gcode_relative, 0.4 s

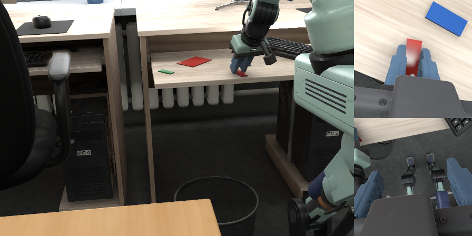R 430 7 867, 0 0 -100, 0 -100 0, 94. L 475 186 660, 55 14 -82, 26 -97 0, 21. Camera -742 484 1041, 91 -8 -40, -10 -99 -3

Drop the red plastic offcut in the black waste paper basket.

T2 G91 G1 X-9.3 Y-2.4 Z29.1 A0.0 B0.0 C0.0 S0.0
